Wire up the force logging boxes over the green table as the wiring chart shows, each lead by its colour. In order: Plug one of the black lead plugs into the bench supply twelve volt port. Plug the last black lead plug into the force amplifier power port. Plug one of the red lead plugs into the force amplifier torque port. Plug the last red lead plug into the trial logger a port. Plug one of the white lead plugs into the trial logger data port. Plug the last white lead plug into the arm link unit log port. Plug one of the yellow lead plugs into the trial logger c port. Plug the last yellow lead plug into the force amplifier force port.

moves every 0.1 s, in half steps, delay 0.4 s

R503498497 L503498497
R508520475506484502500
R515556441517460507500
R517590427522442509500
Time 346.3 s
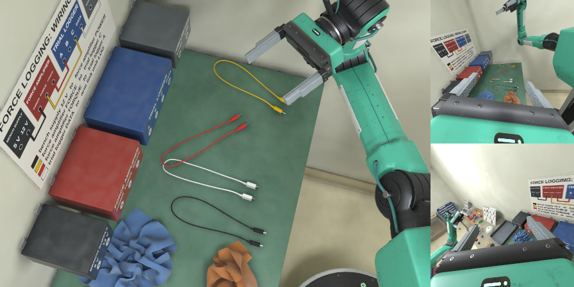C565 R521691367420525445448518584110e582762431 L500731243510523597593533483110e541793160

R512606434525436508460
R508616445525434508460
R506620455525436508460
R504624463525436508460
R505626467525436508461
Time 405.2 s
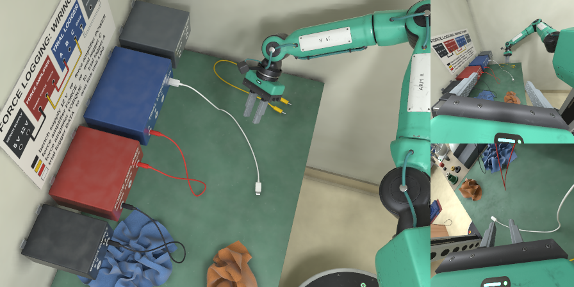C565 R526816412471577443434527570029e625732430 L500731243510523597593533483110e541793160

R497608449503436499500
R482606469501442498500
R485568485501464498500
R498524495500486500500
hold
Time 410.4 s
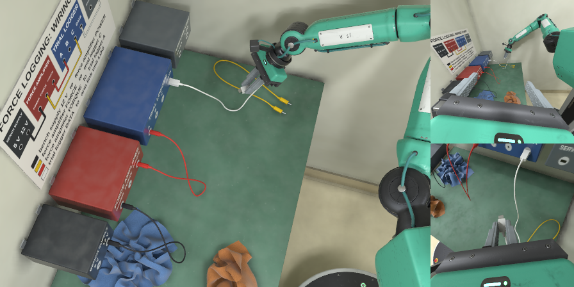C565 R520808438444581482471501596016e632723425 L500731243510523597593533483110e541793160

R431510580502534501500
R434516560502520501500
R445516544502510501500
R467510523
hold
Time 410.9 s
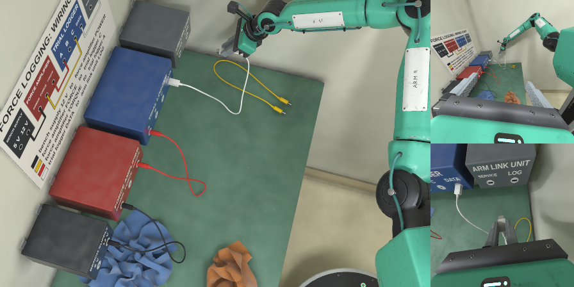C565 R504806468442581510519501598016e612719428 L500732243510523597593533483110e541793160

hold
hold
R503498499
hold
hold
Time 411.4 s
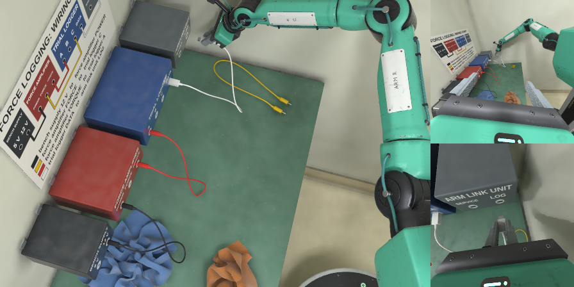C565 R492809478444581517528500596016e600728431 L500731243510523597593533483110e541793160

hold
hold
hold
hold
R488498504
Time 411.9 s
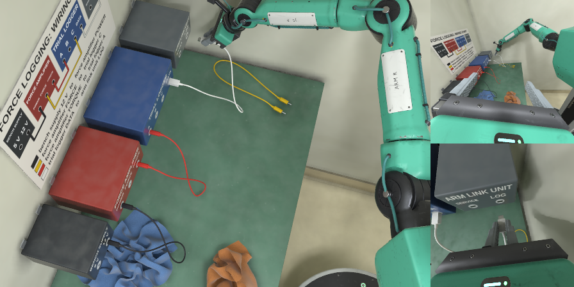C565 R492809478444581517528500596016e600728431 L500732243510523597593533483110e541793160

R475498509
R467500512
R469498513
R477498510
R485496505
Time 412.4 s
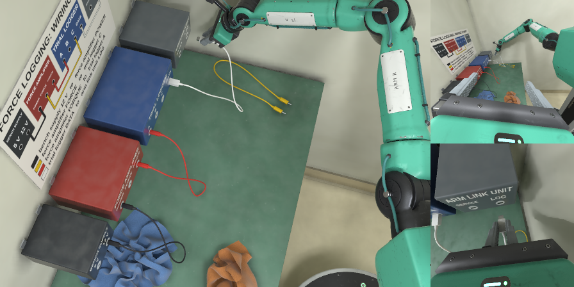C565 R490809479444581516528500596016e600729431 L500731243510523597593533483110e541793160

R488496502
R490498503
R493498501
hold
hold
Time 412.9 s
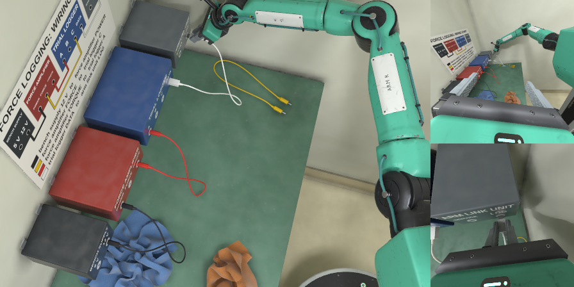C565 R483809482444581517528500596016e594736433 L500731243510523597593533483110e541793160

hold
hold
hold
R496498500
R493498501
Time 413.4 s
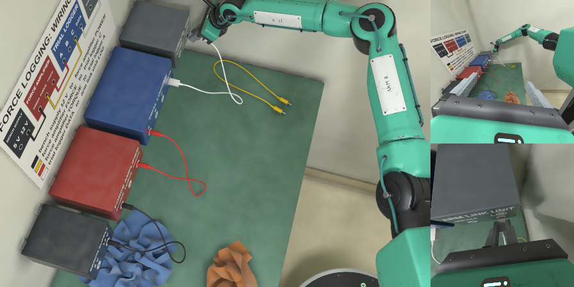C565 R482809482444581516528500596016e593738433 L500731243510523597593533483110e541793160

R486498503
R483498504
R485498505
hold
hold
R498498499
